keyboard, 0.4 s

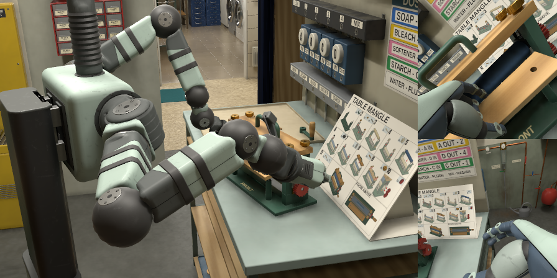R 176 462 932, -6 59 81, 98 18 -6, 57, tips 12 4 104, 20 74 105, 5 74 105, -8 34 55. L 94 633 1386, 23 97 -4, -87 19 -46, 21, tips 11 -19 106, 17 -77 105, 5 -30 61, -11 -77 102. Base. Camera 1605, -1 38 93, 100 3 0

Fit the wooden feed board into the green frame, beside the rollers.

R> x1 L> d2 f1 w1 x15
